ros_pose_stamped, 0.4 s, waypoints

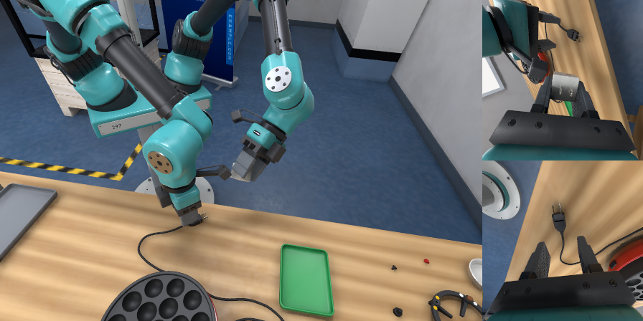R 689 -88 73, 0 0 -100, 100 4 0, 48. L 714 60 155, 17 -69 -70, -7 70 -71, 35. Camera 1034 -163 565, -60 39 -69, 50 86 5
right_pose: {position: {x: 0.6891, y: -0.0883, z: 0.0725}, orientation: {x: 0.692, y: 0.722, z: 0.001, w: 0.002}}
right_gripper: {position: 0.0482}
left_pose: {position: {x: 0.7140, y: 0.0602, z: 0.1550}, orientation: {x: -0.067, y: 0.919, z: -0.383, w: 0.064}}
left_gripper: {position: 0.0346}

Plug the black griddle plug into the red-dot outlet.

right_pose: {position: {x: 0.6868, y: -0.0721, z: 0.0138}, orientation: {x: 0.697, y: 0.718, z: 0.001, w: 0.002}}
left_pose: {position: {x: 0.7149, y: 0.0617, z: 0.1557}, orientation: {x: -0.035, y: 0.921, z: -0.376, w: 0.097}}
left_gripper: {position: 0.0260}
